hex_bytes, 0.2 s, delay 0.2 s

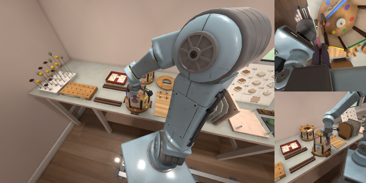R -14 472 366, 0 100 0, 22 0 98, 4. Base. Head -18 49. Camera 1458, 0 75 66, 100 0 0

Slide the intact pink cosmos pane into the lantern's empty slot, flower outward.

7FF801811800800800FFF800800800800800
